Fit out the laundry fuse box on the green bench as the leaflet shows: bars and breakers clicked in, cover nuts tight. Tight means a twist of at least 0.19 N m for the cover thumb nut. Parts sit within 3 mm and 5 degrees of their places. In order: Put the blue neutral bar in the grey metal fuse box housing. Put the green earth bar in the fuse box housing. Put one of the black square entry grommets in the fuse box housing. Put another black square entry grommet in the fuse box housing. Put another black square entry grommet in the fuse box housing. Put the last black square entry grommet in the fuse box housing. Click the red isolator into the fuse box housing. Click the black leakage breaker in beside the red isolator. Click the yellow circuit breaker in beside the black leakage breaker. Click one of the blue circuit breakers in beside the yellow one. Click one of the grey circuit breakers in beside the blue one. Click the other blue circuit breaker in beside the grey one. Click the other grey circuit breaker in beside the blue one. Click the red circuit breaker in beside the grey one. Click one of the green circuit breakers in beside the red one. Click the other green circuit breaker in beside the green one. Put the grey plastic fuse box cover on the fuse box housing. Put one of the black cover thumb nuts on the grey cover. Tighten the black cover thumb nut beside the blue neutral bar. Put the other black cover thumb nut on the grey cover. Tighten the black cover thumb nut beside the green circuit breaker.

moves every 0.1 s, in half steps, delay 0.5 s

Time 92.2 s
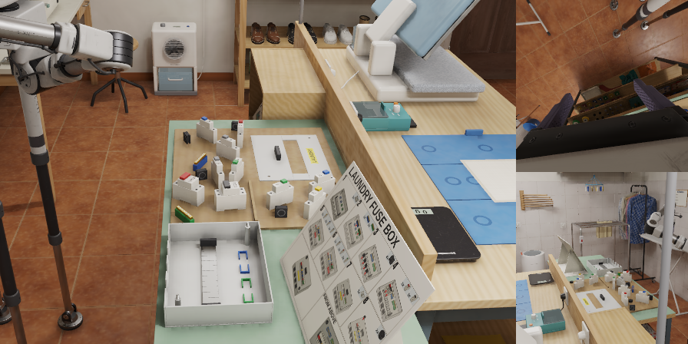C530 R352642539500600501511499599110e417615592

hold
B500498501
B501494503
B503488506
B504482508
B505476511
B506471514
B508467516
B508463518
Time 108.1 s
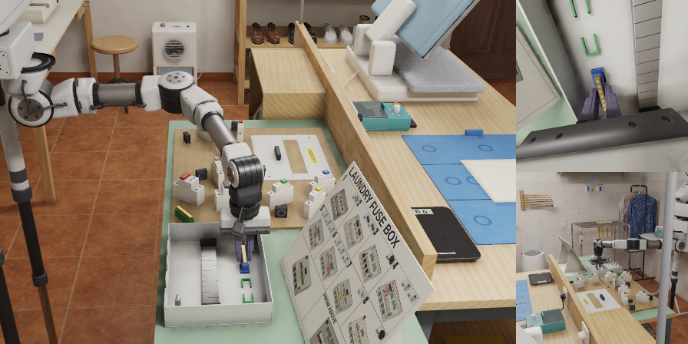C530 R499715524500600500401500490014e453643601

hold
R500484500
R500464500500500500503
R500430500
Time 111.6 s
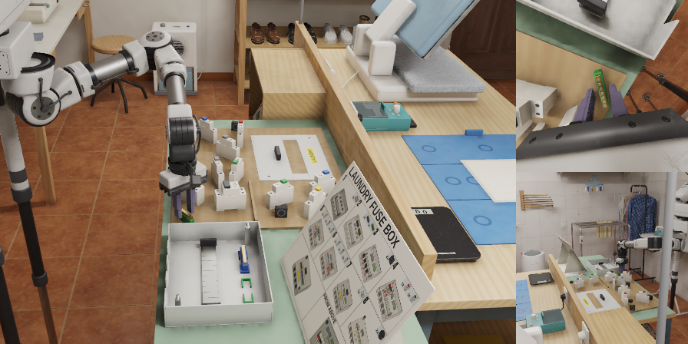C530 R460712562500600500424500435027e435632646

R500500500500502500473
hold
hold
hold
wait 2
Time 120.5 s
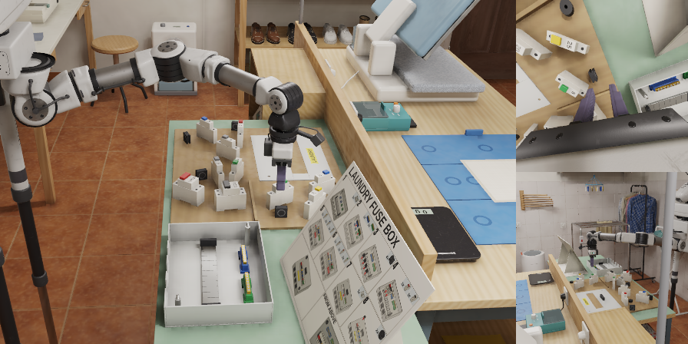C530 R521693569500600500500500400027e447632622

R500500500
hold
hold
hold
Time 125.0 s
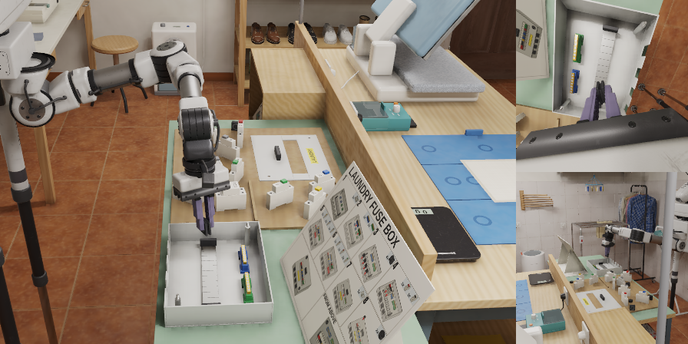C530 R473686507507599485408500460012e450627604

R495540492
R500518498
hold
hold
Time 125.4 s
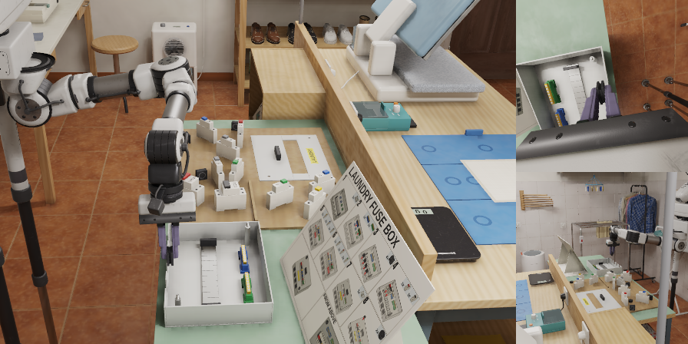C530 R459694490502598480401500489012e452632592

hold
hold
hold
R502506500
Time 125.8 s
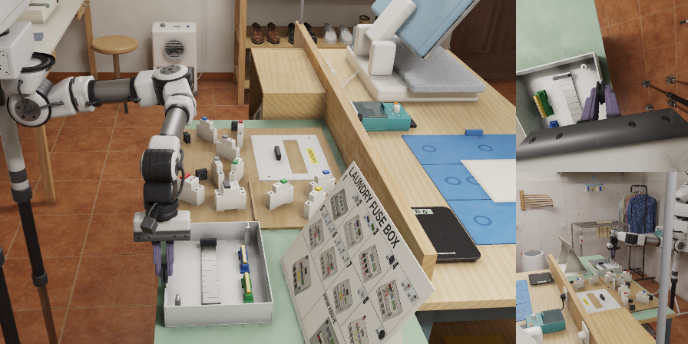C530 R458699488502598479401500490012e453635591

R502512498502502502500
R502514498
R502514500
R500510502
R498506504502500500500
R500504504512500501500
R500506502522500502500
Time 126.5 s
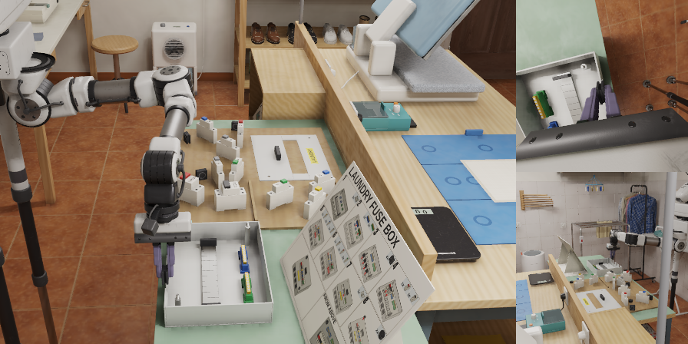C530 R459701488501598480400499491012e453636590

R500510498528500503500
R500512498528500503500
R500508498518500502500
hold
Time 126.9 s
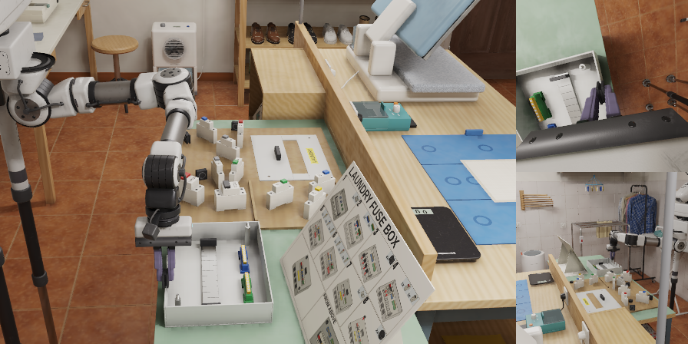C530 R459702488501598481400500491012e453636588

hold
R500508500
R502518500
R502522500
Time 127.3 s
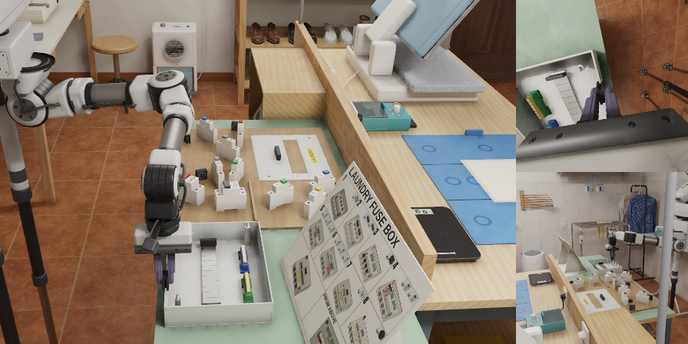C530 R459704488499600500400499491012e451635577

R500520500
R500516500
R500512500
hold
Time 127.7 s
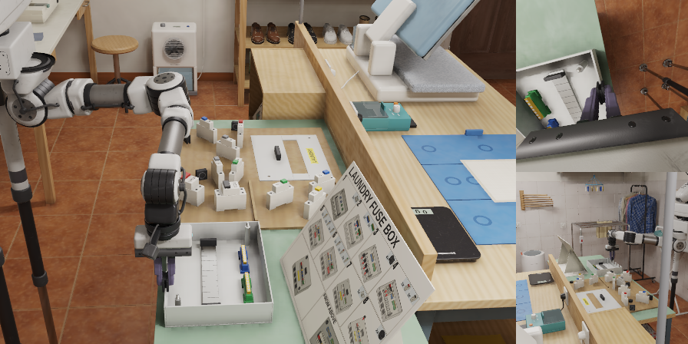C530 R459705488499600501400499491012e451636577

hold
hold
R500500500500500500512
hold
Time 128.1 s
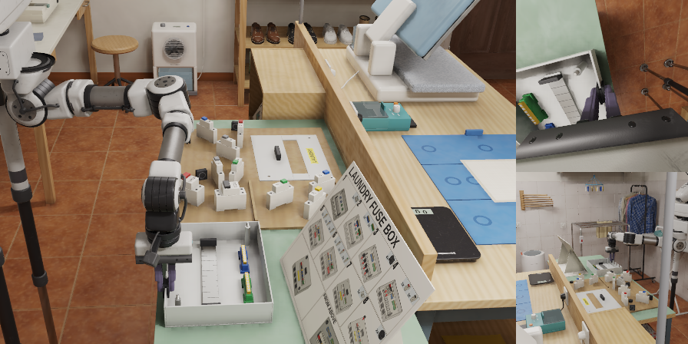C530 R459709488499600501400499491012e452638577

hold
hold
hold
hold
R500486500
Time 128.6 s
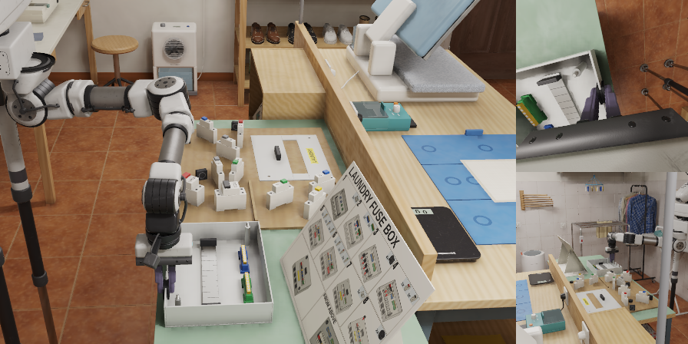C530 R459709488499600501400499491013e452638577

R500466500
R500434504
R499412512502502500503
R501418536500506500500
R502440566500510500500
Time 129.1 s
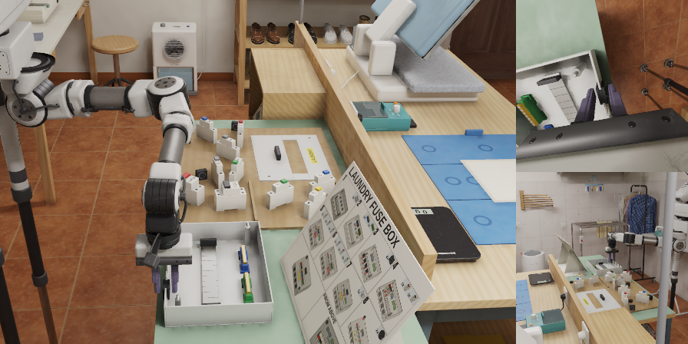C530 R459709488499600501400499491024e452637577

R507470600502518500500
R507490622502526500500
R508502634500534500500
R509502638500540500500
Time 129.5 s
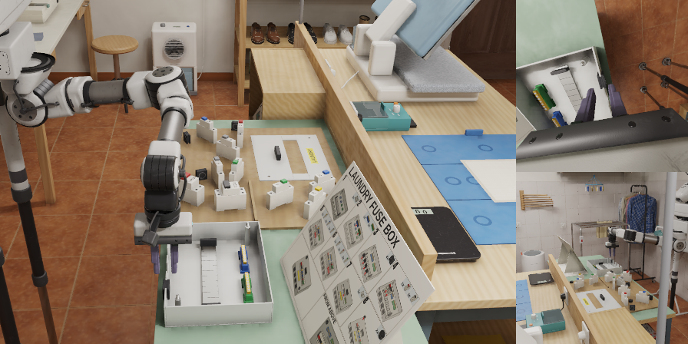C530 R459693491499600501400499493024e451629580

R509502638502546500500e474514633
R509502638502548500500
R507502636502548502500
R507502638502548502500
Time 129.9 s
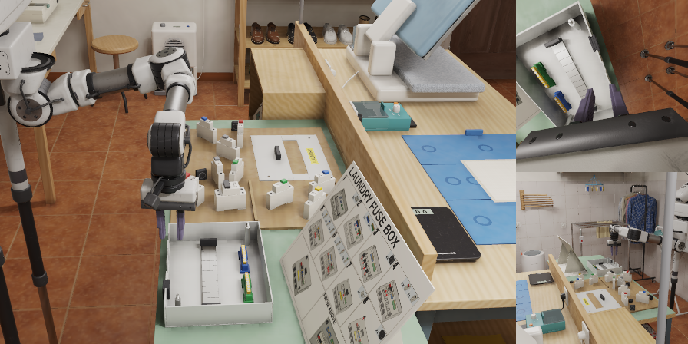C530 R460689515500600501401500510027e450626604

R509502638502548500500
R509502638500548500500
R509500638502548502500
R509500636502548502500
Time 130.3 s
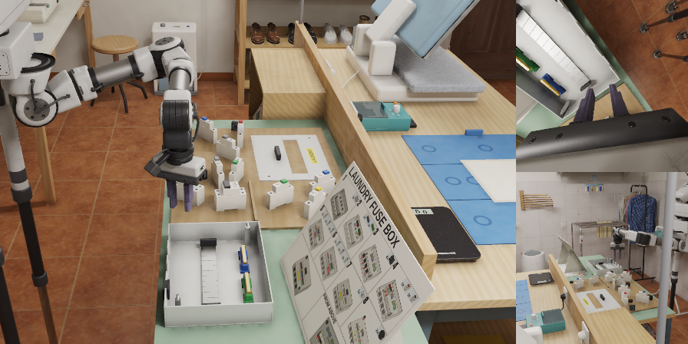C530 R462689543500600500409500542027e443629631

R509500636502546502500
R507502636502542500500
R506502634502536500500
R508506626500528500500
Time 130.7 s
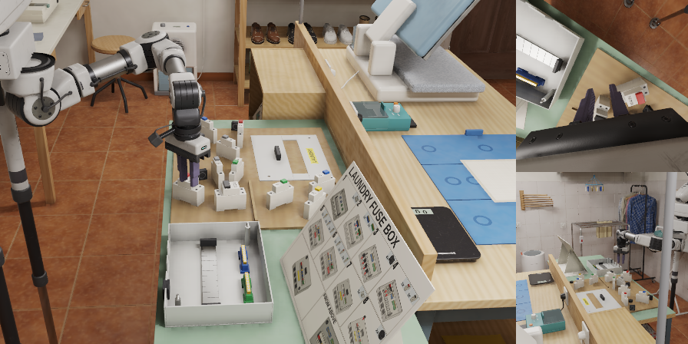C530 R464689572500600500429500571027e428633655

R507528600500518502500
R504550570502512502500
R503560536502506500500
R501556514
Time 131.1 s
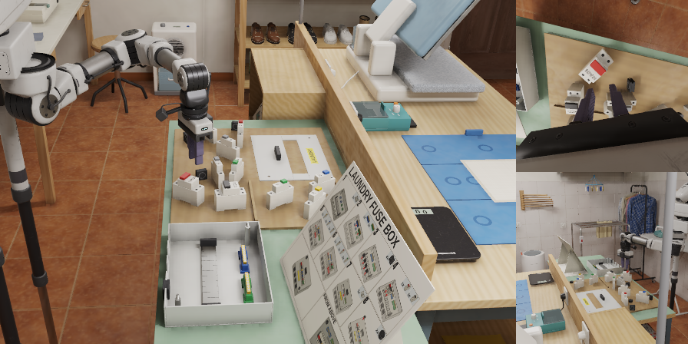C530 R465689600500600500454500589027e409638670

R500538502
R500516500
hold
hold
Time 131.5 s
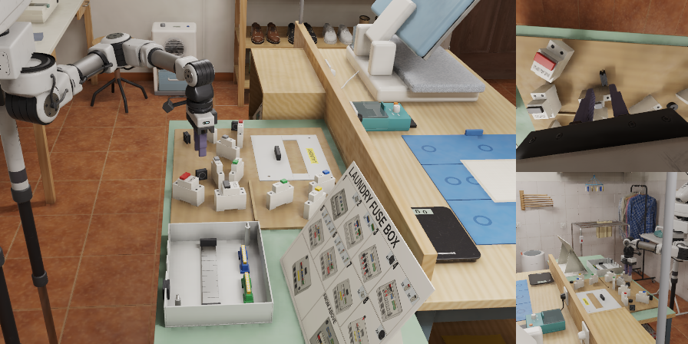C530 R466698615500600500463500593027e400644676

hold
hold
hold
R500514498
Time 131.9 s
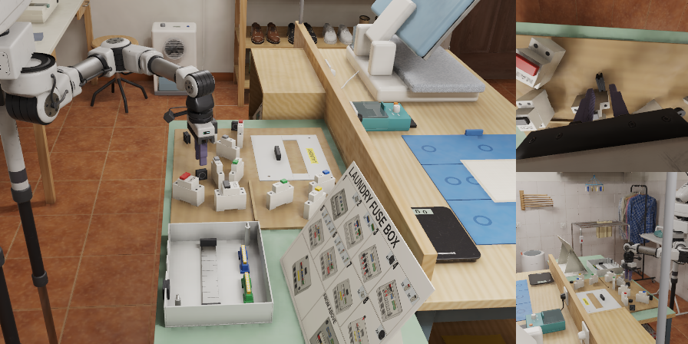C530 R466703616500600500463500593027e399647676

R498528496500498500500
R498538496
R500538498500498500500
R500532498
R500522500
R500512500
hold
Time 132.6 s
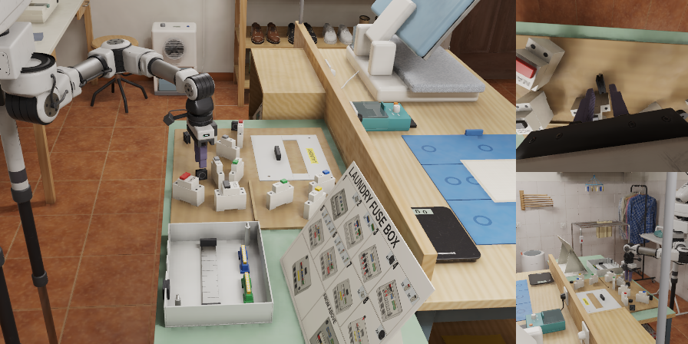C530 R466706615500600500462500592027e399649676

R500502500
hold
hold
hold
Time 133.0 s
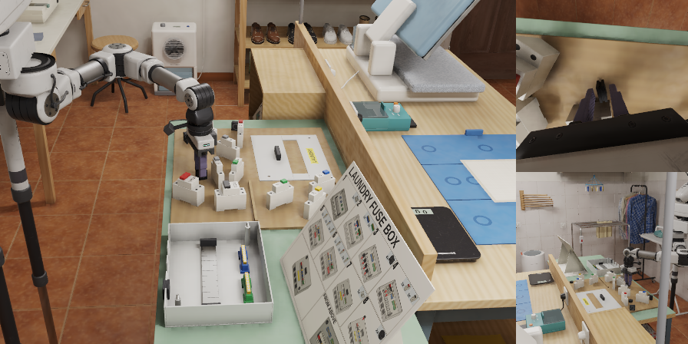C530 R466712615500600500461500592027e400651676

R500498500500500500473
hold
hold
hold
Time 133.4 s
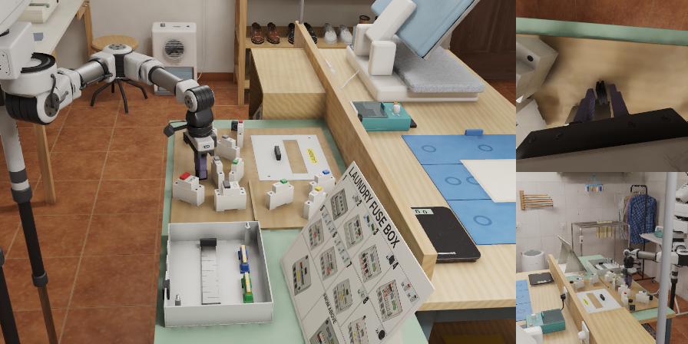C530 R466713615500600500461500592027e399651676

hold
hold
hold
hold
hold
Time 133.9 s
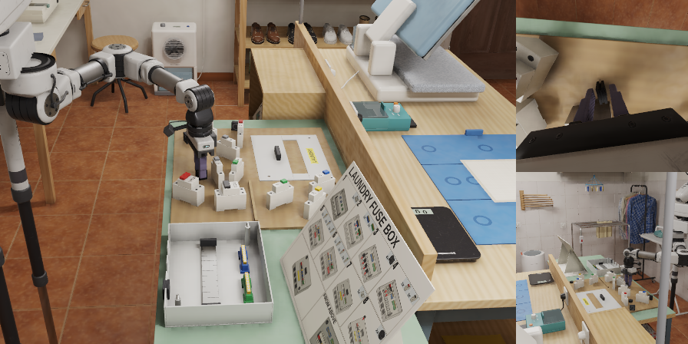C530 R466713615500600500461500592015e399651676

hold
R500486500
R500468500e502490500
R500434500
R498408498
R497396488500498500500
R497404470500494502500
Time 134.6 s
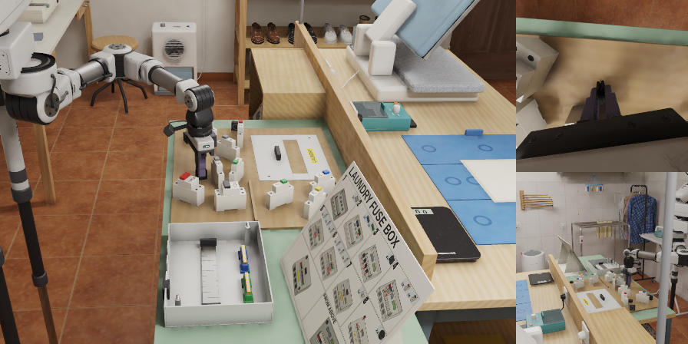C530 R466712615500600500461500592012e399651676

R496436438498488502500
R493470406498480504500
R489492381496468504500
R488498367495458507500
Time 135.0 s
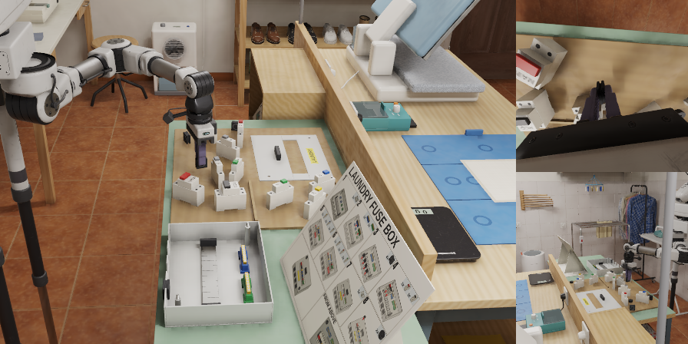C530 R466697615500600500461500592012e400643676

R487500361493452507500
R489500360492448505500
R489500360492448505500
R489500358490446505500
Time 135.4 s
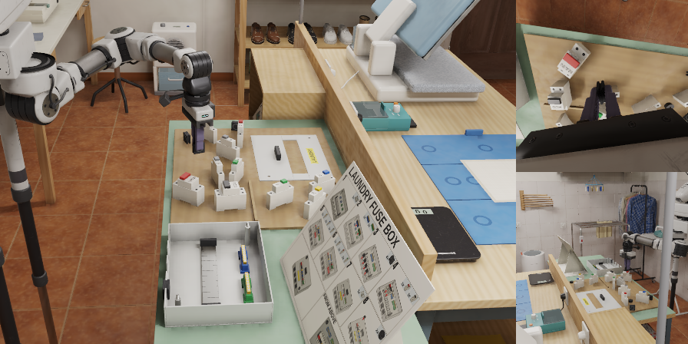C530 R465686603499600500453500589012e407637672

R489500358490446505500
R491500360490446503500
R491500360488448501500
R491500360488448501500
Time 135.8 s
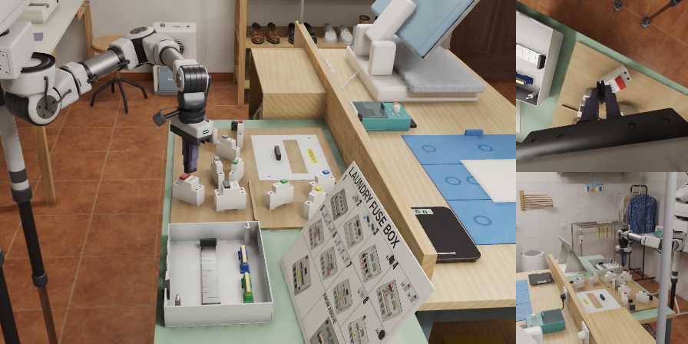C530 R462685572495600495424500565012e428631654

R493500360490452501500
R493504362492456501500
R495522378492466499500
R495544400494476499500
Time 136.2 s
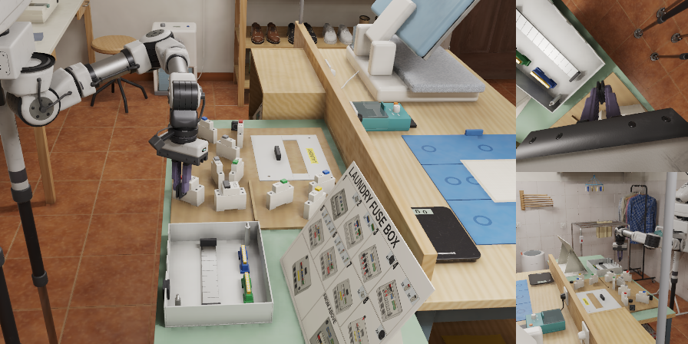C530 R460685542495599488405499531012e441627634

R498558436496486498500e519534444
R501558468e512532475
R503538490498498498500
R502516500
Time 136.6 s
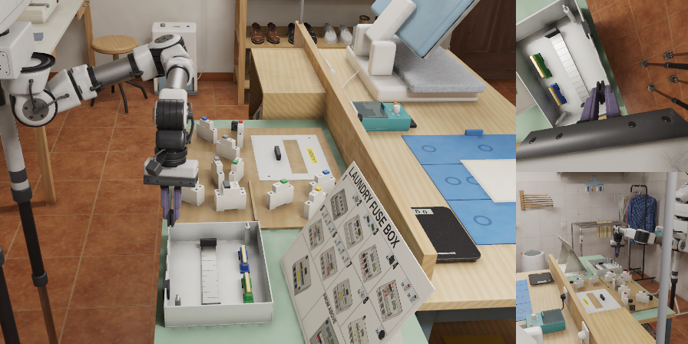C530 R458686514500598482400499499012e449625612

hold
hold
hold
R500500500
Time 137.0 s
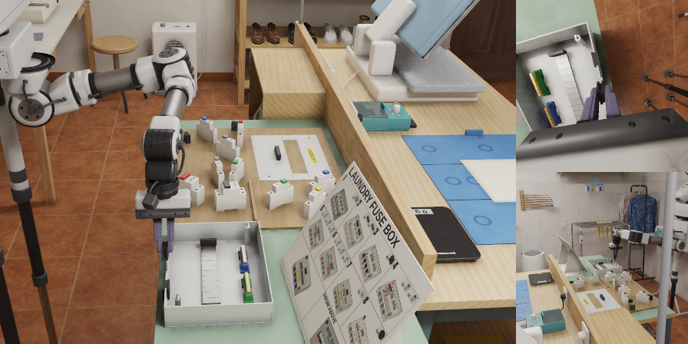C530 R457697502502598480400500490012e451630604

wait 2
R502508498502502502500
R502514498
R502516498502502502500
R500514500
R500510502
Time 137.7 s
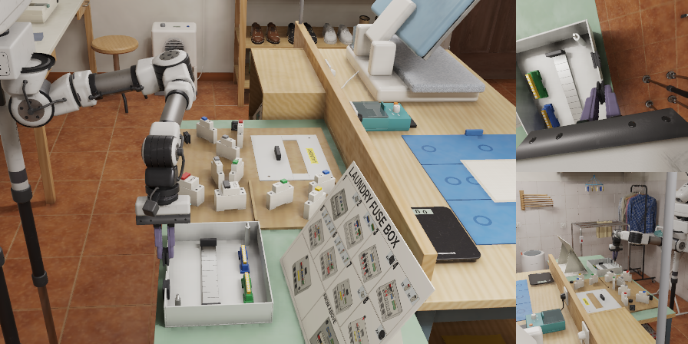C530 R457698502503598479401500490012e451630604

R500504504502500500500
R500504502512500501500
R500506500522500502500
R500508498528498503500
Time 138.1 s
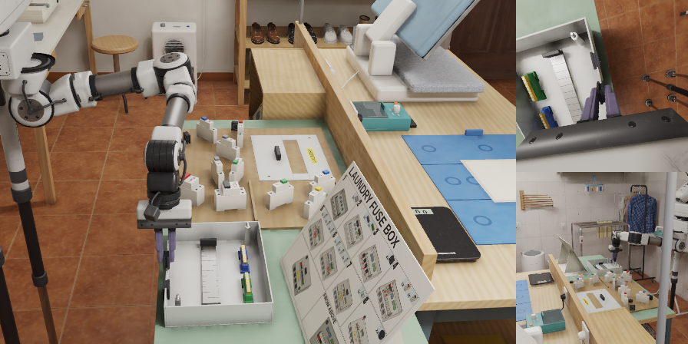C530 R457701502501598481400499491012e452632602

R500510498528498503500
R500506498518500502500
hold
hold
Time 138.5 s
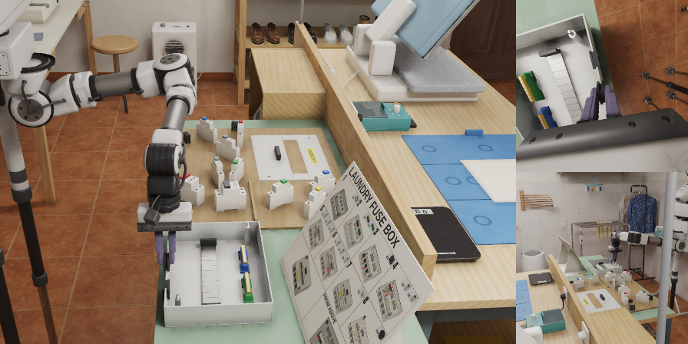C530 R457702502500599488400499491012e452631598

R500510500
R500518500
R500522500
R500520500
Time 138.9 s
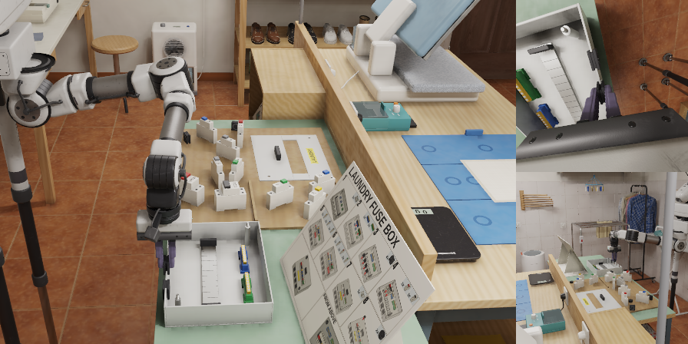C530 R457704501499600502400499491012e452630589

R500516500
R500510500
R500506500
hold
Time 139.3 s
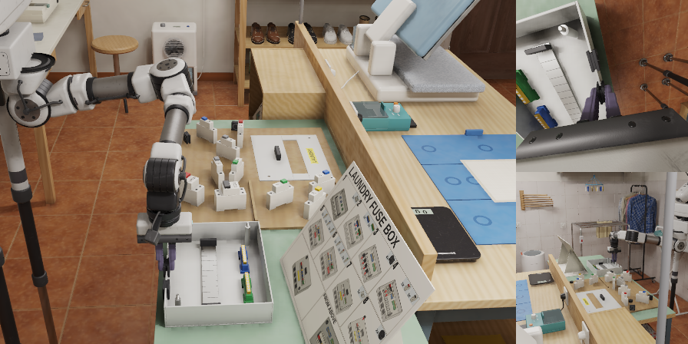C530 R457706501499600502400499491012e452632589

hold
R500500500500500500512
hold
hold
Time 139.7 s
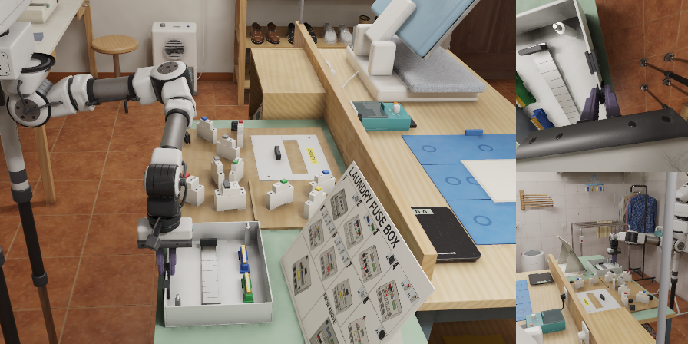C530 R457709501499600502400499491012e452633589

hold
hold
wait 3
R500484500
R500464500
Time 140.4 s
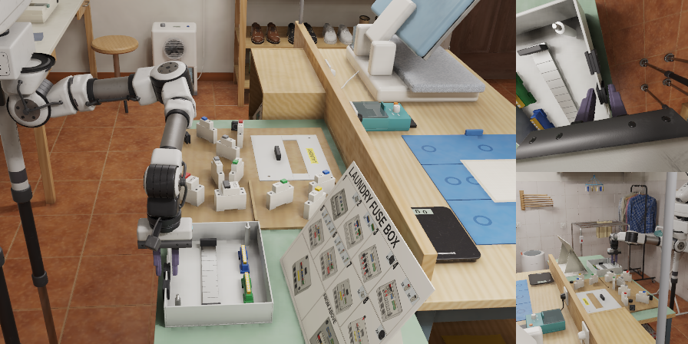C530 R457709501499600502400499491024e452633589

R500430504
R501408516500500500503
R506418546500498500500
R511450579500496500500
R518478611500492500500
R520494631502488500503
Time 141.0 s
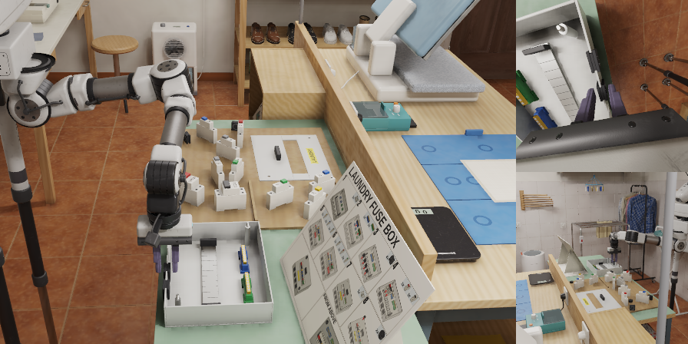C530 R457704501499600502400499491024e451629590

R523500640502482500500
R523502642500478502500
R523502642500474502500
R521502645500470500500
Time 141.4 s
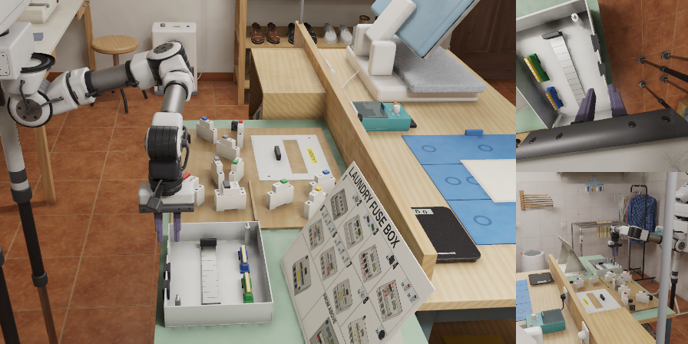C530 R459689513499600501401499489027e449622605

R521500643502468500500
R521500643502466500500
R523502640500466500500
R523502642500466500500
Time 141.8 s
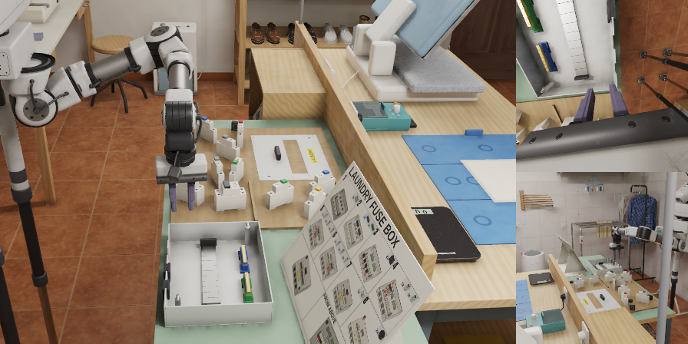C530 R464689542499600500403499475027e440620632

R523500642500466500500
R523500642502466500500
R523500642502466500500
R521500641502466500500
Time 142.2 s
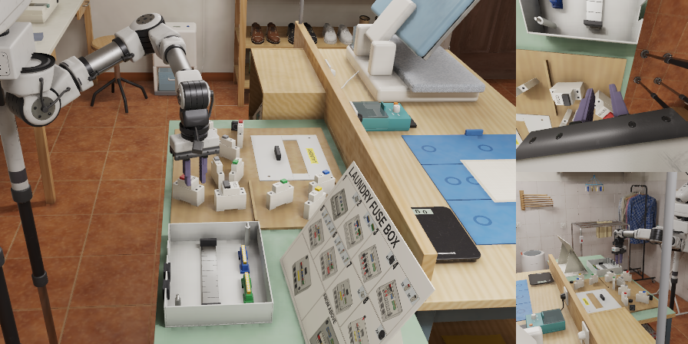C530 R468689568499600501410499456027e429619648

R521498643500466500500
R521498643500466500500
R523500642500466500500
R523500640502466498500
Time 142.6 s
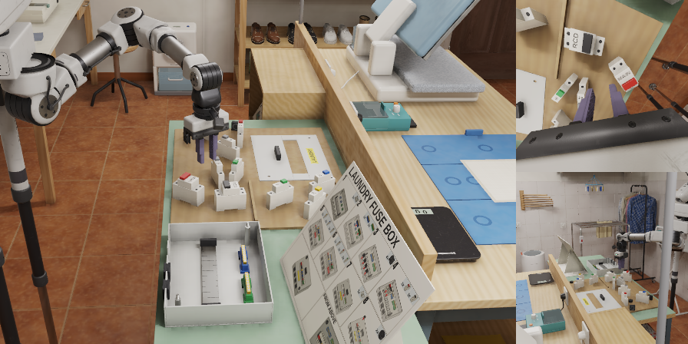C530 R473689601499600500426499433027e408621666

R523500640502468498500
R521500643502470500500
R523500642502474500500
R523498640502478498500
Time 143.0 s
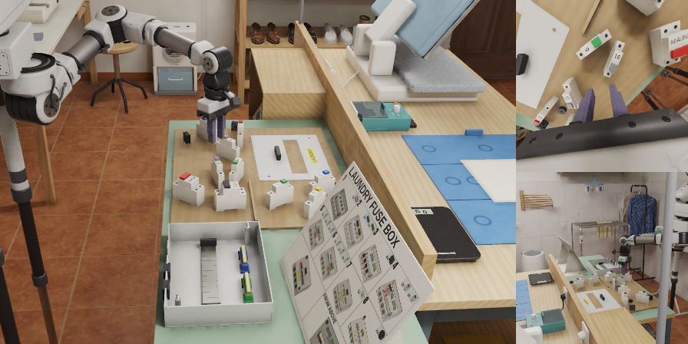C530 R478689631499600499444499417027e397622673

R523498638500484498500
R523502634500488500500
R520524611502492500500
R516546581
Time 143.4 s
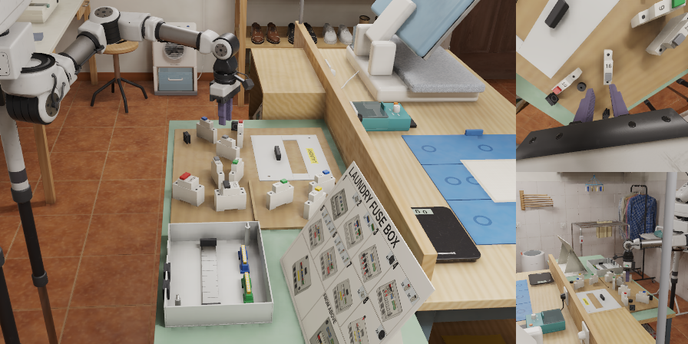C530 R482689661499600500465499406027e393625675

R510560545502498500500
R506560518
R504540502
R502518498
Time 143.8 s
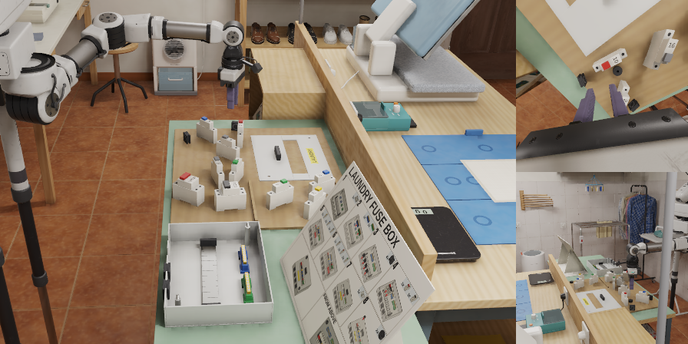C530 R487690689500600499476499403027e398631675

R500504500
hold
hold
hold
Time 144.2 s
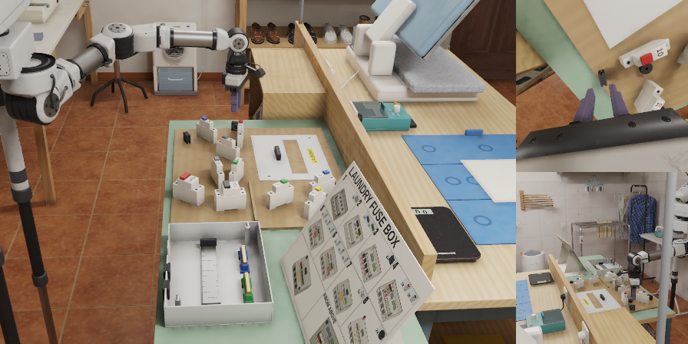C530 R488702698499600499477499403027e401637675

hold
R502514498
R504530496
R504542496
